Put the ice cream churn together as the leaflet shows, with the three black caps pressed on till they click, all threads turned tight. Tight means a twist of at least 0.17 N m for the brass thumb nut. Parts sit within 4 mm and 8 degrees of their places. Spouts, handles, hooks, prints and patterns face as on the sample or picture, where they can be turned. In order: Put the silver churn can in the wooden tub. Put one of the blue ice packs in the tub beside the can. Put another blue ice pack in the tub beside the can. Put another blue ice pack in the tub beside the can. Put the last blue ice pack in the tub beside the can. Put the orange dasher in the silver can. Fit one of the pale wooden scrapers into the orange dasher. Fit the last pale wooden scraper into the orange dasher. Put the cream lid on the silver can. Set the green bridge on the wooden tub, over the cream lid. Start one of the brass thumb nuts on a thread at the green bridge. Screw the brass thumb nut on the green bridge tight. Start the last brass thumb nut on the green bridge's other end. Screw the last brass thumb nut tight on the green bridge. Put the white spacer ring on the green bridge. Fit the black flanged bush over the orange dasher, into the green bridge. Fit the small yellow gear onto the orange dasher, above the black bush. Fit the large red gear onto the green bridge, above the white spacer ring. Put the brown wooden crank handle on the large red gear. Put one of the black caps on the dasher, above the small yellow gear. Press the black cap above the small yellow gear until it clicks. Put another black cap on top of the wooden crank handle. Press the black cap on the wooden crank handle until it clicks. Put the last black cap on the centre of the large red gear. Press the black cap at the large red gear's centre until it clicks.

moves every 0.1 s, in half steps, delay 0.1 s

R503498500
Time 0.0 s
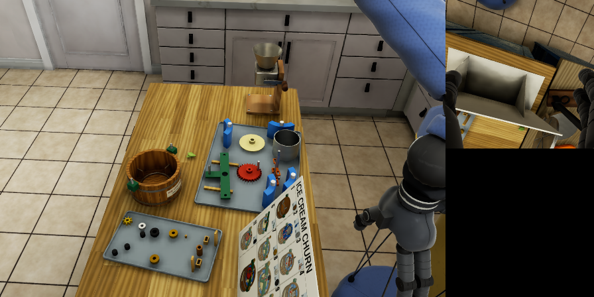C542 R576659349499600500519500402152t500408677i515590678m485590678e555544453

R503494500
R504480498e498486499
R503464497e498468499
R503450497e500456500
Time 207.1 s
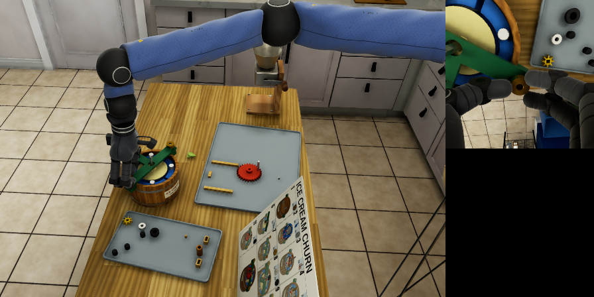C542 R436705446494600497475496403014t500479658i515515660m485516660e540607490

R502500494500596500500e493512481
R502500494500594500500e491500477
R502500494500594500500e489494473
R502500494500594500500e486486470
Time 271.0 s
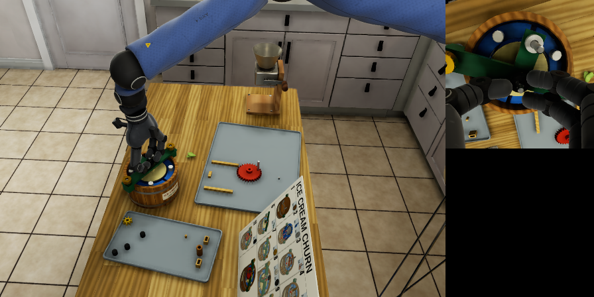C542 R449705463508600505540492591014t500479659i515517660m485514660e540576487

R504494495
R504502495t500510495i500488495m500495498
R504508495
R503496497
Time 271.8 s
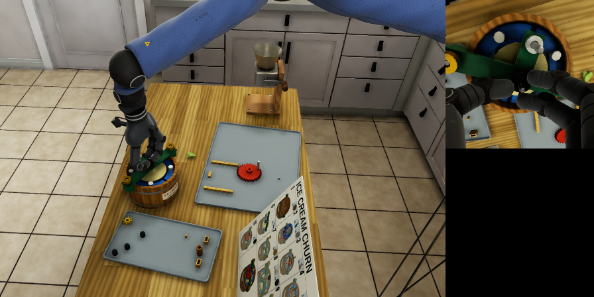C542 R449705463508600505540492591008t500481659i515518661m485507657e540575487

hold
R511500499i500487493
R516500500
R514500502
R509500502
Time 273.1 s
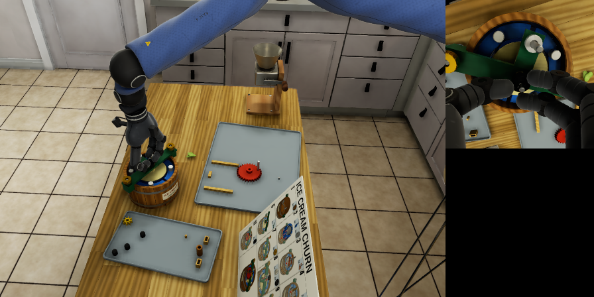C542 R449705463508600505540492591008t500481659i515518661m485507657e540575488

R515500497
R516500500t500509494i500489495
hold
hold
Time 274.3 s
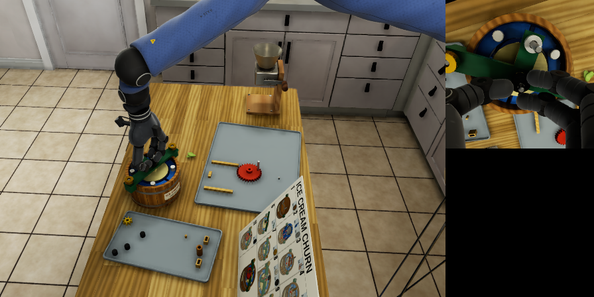C542 R450705463505600504540495591009t500481659i515518661m485507657e542575492

R503502497496500507500t500495500i500505500m500505500
Rt500491500i500508499m500515502
Rt500494500i500506499m500518504
Rt500497500i500503499m500520504
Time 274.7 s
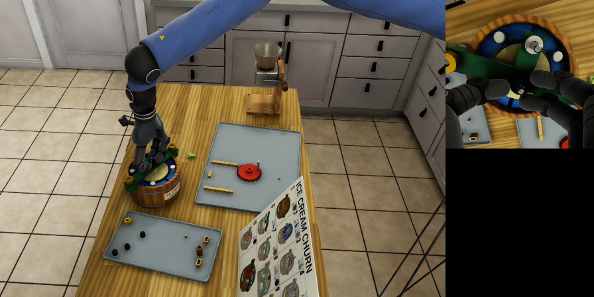C542 R450706463500600500540500592019t500475659i515523661m485511656e545575498

Rm500517504
R503500500m500508502
Rm500499501
Rm500495500
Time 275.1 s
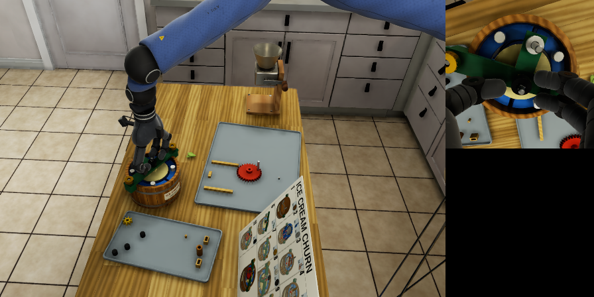C542 R450706463500600500540500592034t500472659i515526660m485531660e545575498

Rt500506500i500495500m500495500
Rt500505500m500495500
Ri500495500m500495500
Rt500502500i500495500m500495500
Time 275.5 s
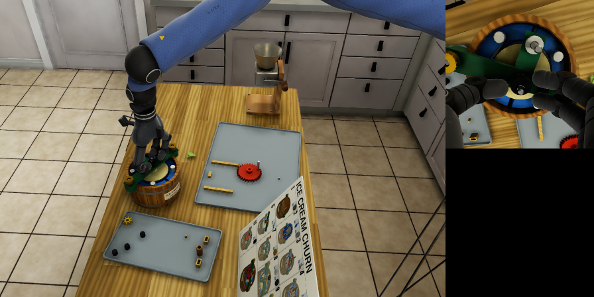C542 R450706463500600500540500592026t500476659i515523660m485526660e545575498

Rt500502500i500495500m500495500
Rt500502500i500495500m500495500
Rt500503500i500495500m500495500
Rt500504500i500500499m500495500
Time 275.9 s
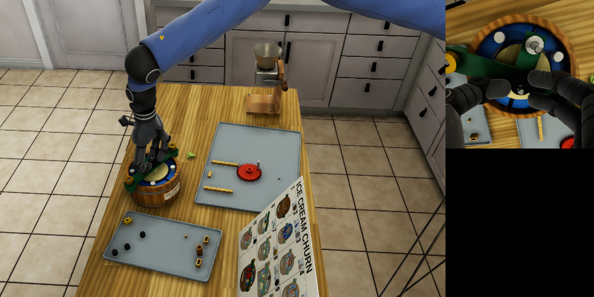C542 R450706463500600500540500592019t500478659i515518660m485521660e545575498

Rt500499500m500495500
Rm500495500
Rt500502498i500497499m500498499
Rt500508496i500493498m500495497
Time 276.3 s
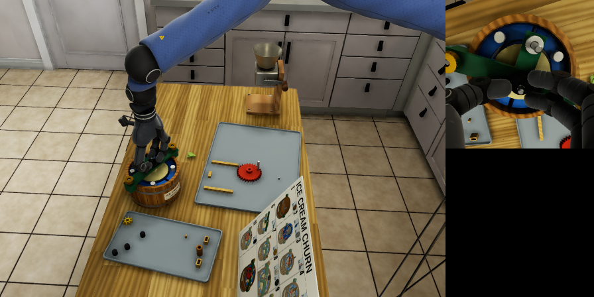C542 R450706463500600500540500592017t500478659i515519660m485516661e545575498

Rt500512494i500490496m500492495
Rt500509496i500492497m500494496
Rt500508496
R500496497
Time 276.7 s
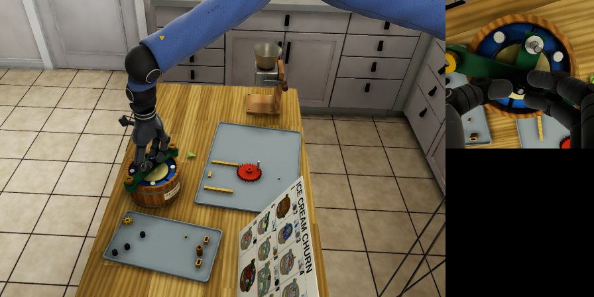C542 R450706463500600500540500592014t500480658i515518660m485516660e545575498

R498496499i500491496
hold
Rt500508496i500490495m500492496
Rt500510495i500489494m500491495
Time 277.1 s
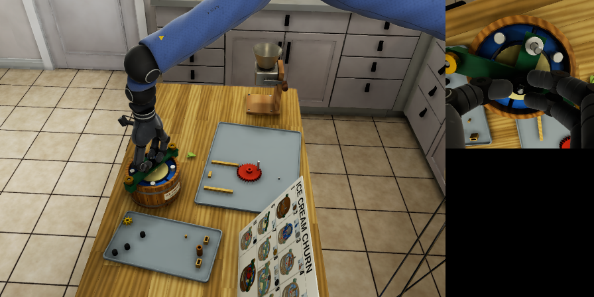C542 R450706463500600500540500592014t500480658i515518661m485516660e545575498

Rt500511495i500488494
hold
R503496497i500488493
R503498497
R503504497
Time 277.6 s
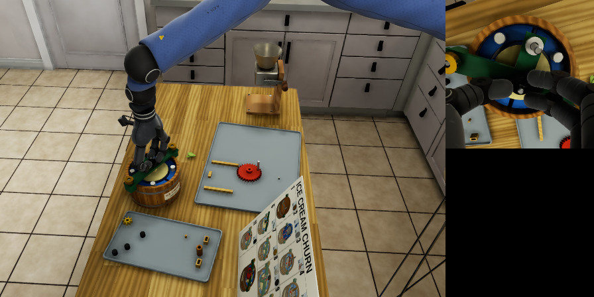C542 R450706463500600500540500592014t500480658i515518661m485516660e545575498

R503508497
R503510497
R501498498
R501496498
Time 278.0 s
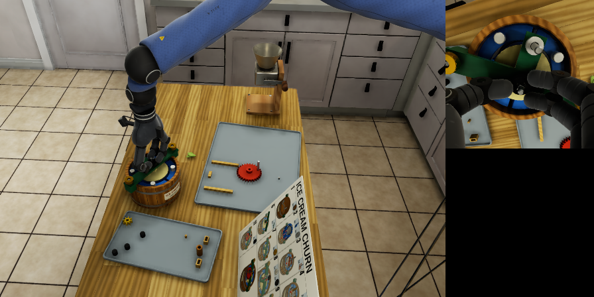C542 R450707463500600500540500592014t500480658i515518660m485516660e545576498

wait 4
Ri500487492
R503500497t500515491i500483490m500487493
R503504497t500516491
R503510497
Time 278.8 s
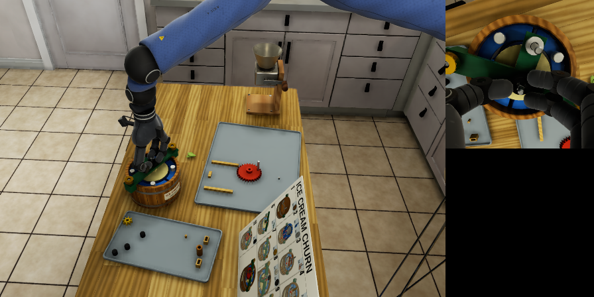C542 R450706463500600500540500592014t500480658i515518660m485516660e545575498

R503514497498500499500
R503518497
R503522497
R503524497500500500500
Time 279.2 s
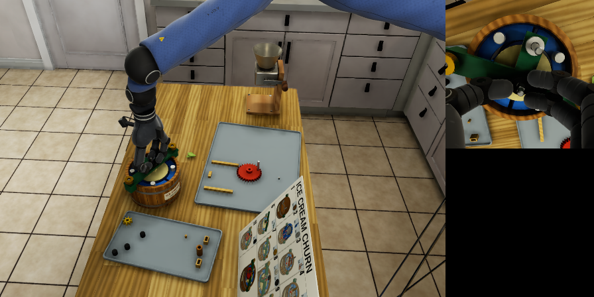C542 R450707463500600500540500592014t500480658i515518660m485516660e544576498

R503524497t500517490i500484492m500486493
R503528497
R503532497
R503536500
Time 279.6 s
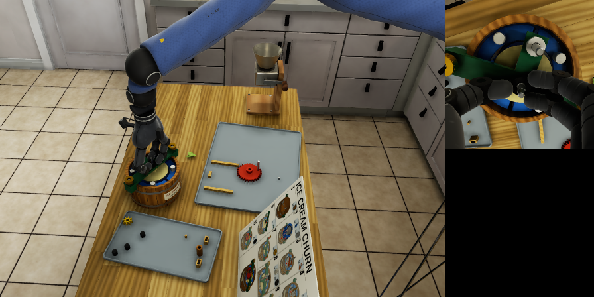C542 R450708463500600500540500591014t500480657i515519660m485516659e544577497

R503538500
R501500498
R501498498
hold
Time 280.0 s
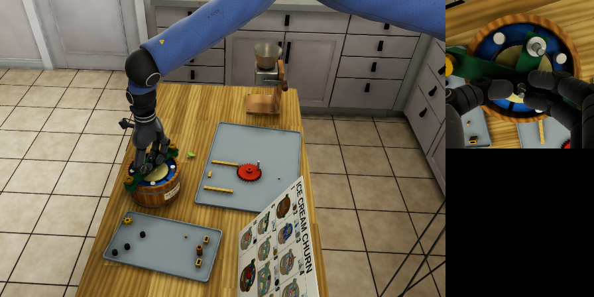C542 R450708462500600500540500592014t500481657i515519660m485516660e544578497

hold
hold
hold
R503496497
hold
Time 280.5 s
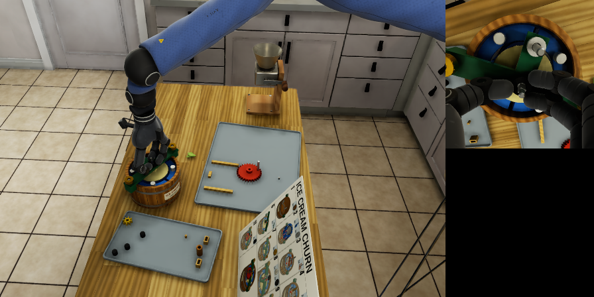C542 R450708462500600500540500592014t500481657i515519660m485516660e544577498

hold
hold
R503496497
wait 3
Rt500513493i500486493m500489494
Rt500505498i500494498m500496498
Rt500499500i500501500m500501500
Rt500498500i500502500m500502500
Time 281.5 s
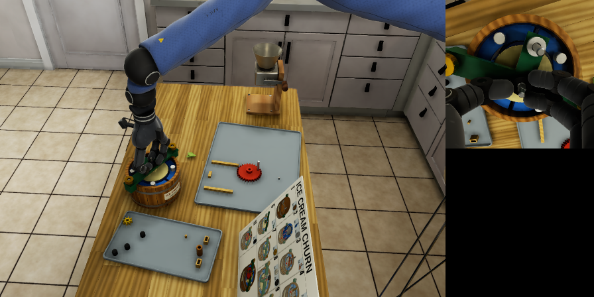C542 R450708462500600500540500592014t500481658i515519661m485516660e544577498

Rt500496500i500504500m500504500
Rt500495500i500505500m500505500
Rt500490501i500509500m500513500
Ri500506499m500510499
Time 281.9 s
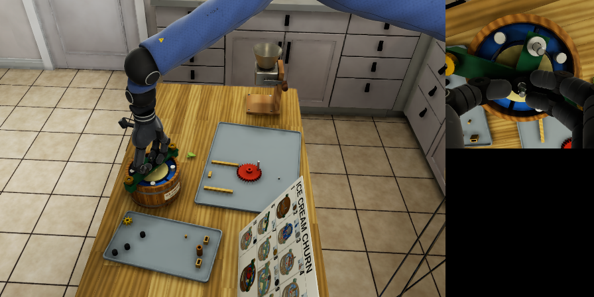C542 R450708462500600499540500592021t500478658i515523661m485519661e545577498

Rt500495501i500505499
hold
Ri500501500
hold
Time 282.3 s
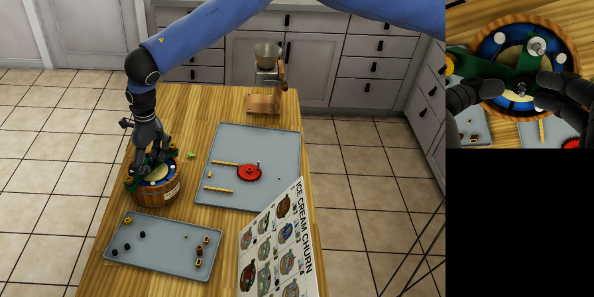C542 R450708462500600499540500592036t500470659i515529660m485529660e545577498

R503496497
R503486500i500499500
R503472500
R505452494
R510436485500504500500
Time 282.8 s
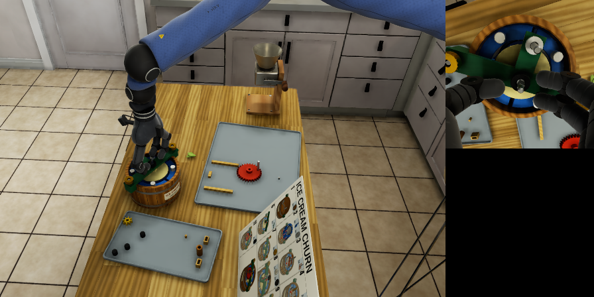C542 R450705463500600499540500592036t500470659i515529660m485529660e545575499

R522438458500520500500
R535456427501540498500
R532482406501562498500
R517504396501578498500
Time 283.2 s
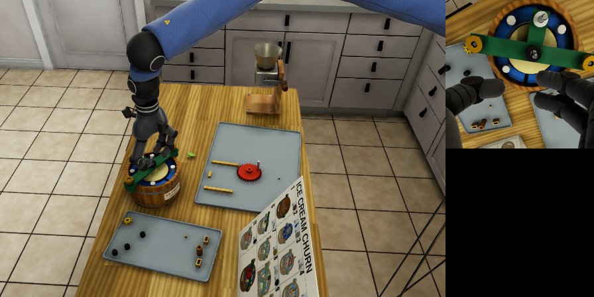C542 R455694452499600500558500582036t500470659i515528660m485529660e547569500

R485526406501586498500
R455540423498586499500
R432552451500586500500
R420558474500586500500
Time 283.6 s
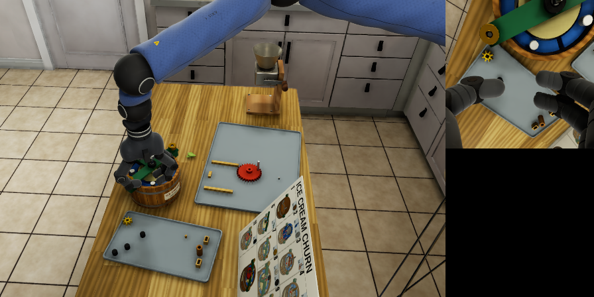C542 R450700435500600500594500533036t500470659i515528660m485529660e540580490

R421566491502586501500
R428572505500584503500
R445578509500570503500
R461580512502550504500
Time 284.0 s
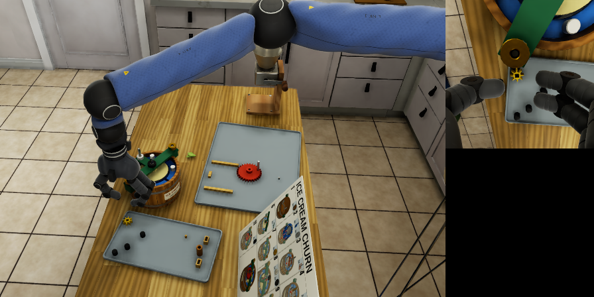C542 R433715434501600499596499472036t500470659i515528660m485529660e533597470

R479566506503526503500
R492544504503510503500
R500520500
hold
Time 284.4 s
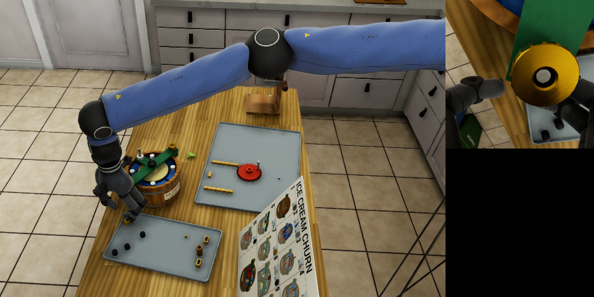C542 R429729435501600500589499455036t500470659i515528660m485529660e531610457

hold
R503496500
hold
Re500514487
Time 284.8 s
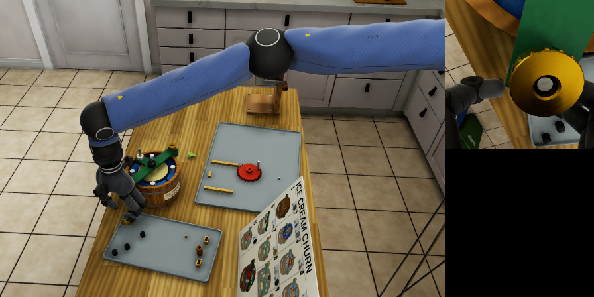C542 R429729435500600500590500455036t500470659i515528660m485529660e531611458

R504502498
R506508500499500502500
R506504500
hold
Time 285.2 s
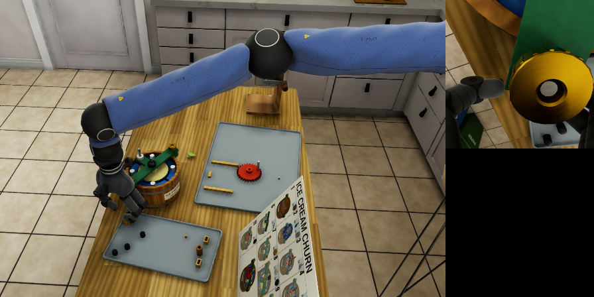C542 R429730435500600500590500455036t500470659i515528660m485529660e531612459

hold
R504498495
hold
hold
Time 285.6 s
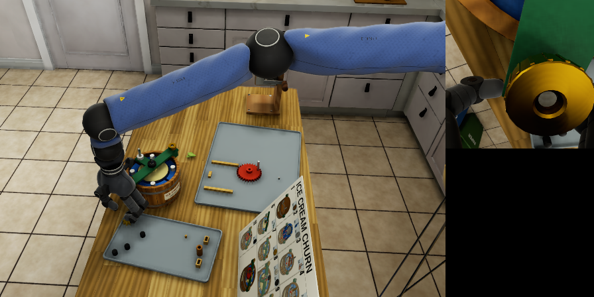C542 R429731435500600500590500456036t500470659i515528660m485529660e532612460

hold
R506498500
hold
hold
hold
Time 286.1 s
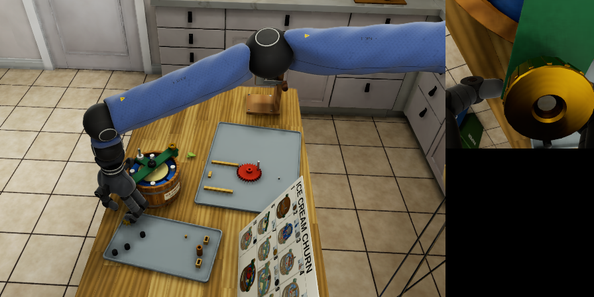C542 R429731435500600500590500456036t500470659i515528660m485529660e532612460

R505500497
R505504497
R505508497
R504506498
R504496498m500500501
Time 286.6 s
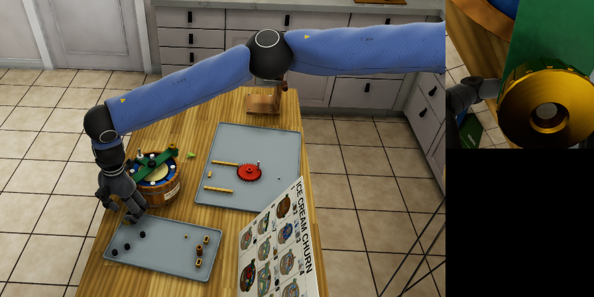C542 R429732435500600500590500456036t500470659i515528660m485529659e532613460

hold
hold
hold
hold
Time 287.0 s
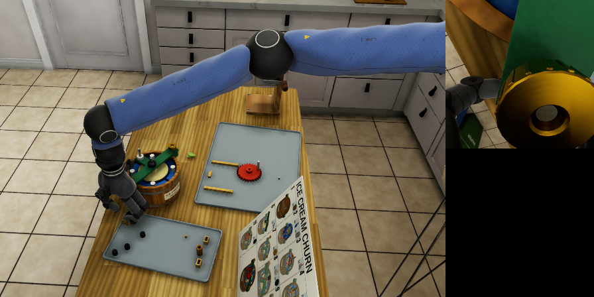C542 R429732435500600500590500456036t500470659i515528660m485529660e532613460

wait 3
R504500498
R509500495m500499501
R516500493
R521498491
R521498494m500502502
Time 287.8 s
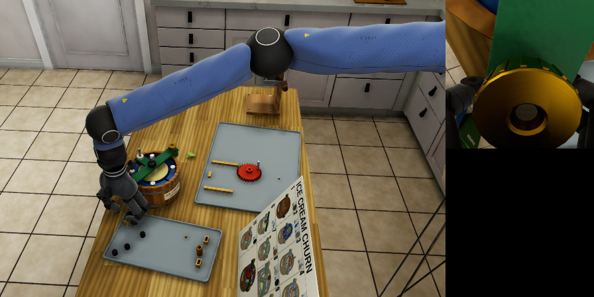C542 R431732434499600500590500456034t500470659i515528660m485526659e532612462

R522498492
R521500491m500503501
R521500491m500503501
R521500491501500498500m500504501
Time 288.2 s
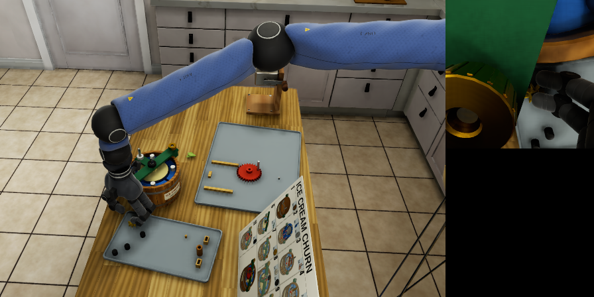C542 R435732433499600500590501456034t500470659i515528660m485527660e533612468

R521500491
R519500493m500504502
R519500493
R519500493
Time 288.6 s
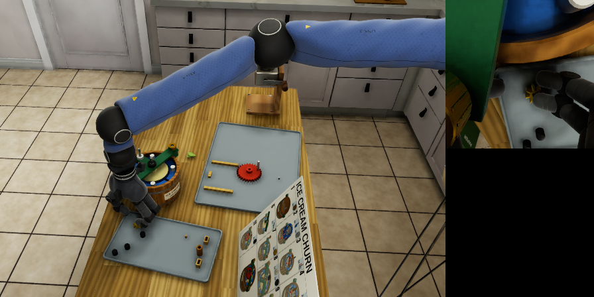C542 R438732432500600500590500456035t500470659i515528660m485528660e534611471

R519500493
R521500491
R521500491m500504502
R521500491
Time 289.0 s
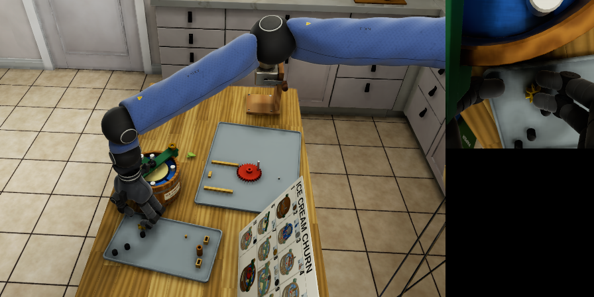C542 R442732431500600500590500456035t500470659i515528660m485528660e535611475

R519500493
R518500491
R519500490m500504503
R521502491
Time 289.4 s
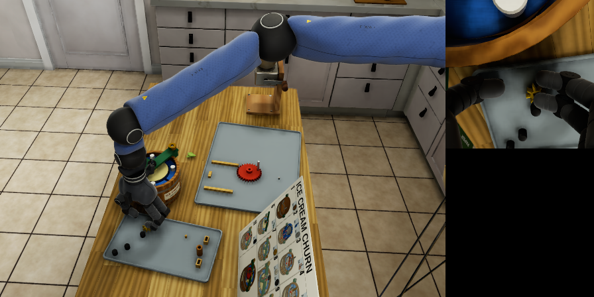C542 R445732429500600500590500456035t500470659i515528660m485529660e536611478

R519502493
R518500494
R512498495e498498496
R508496494m500503502e495490491
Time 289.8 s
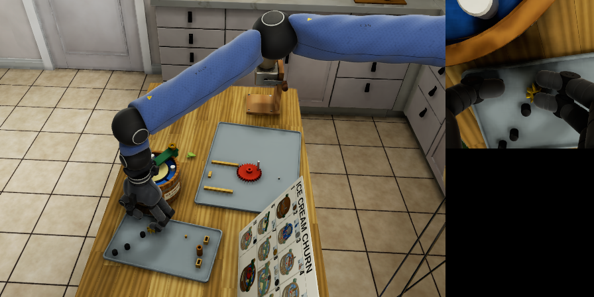C542 R448731428500600500590500456036t500470659i515528660m485529660e537611481

R506490487m500503502e493478484
R509484476e491480482
R510482472501502498500m500501500
R512486473m500498498
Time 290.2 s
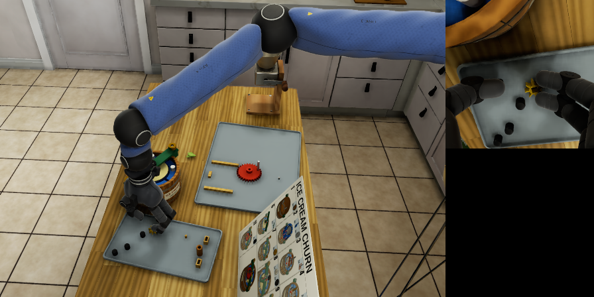C542 R450730425500600500590500456037t500470659i515528660m485532662e536606480

R506488484m500497498
hold
hold
hold
